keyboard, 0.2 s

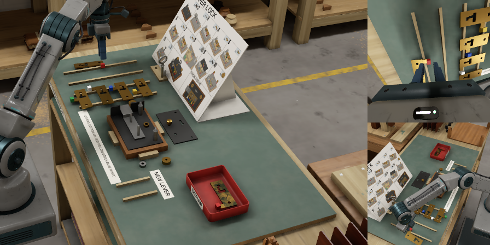R -220 1148 1854, 6 98 -18, 28 -19 -94, 24. Base. Camera 2104, 4 61 79, 100 -6 0

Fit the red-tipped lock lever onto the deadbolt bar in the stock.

> f1 w1
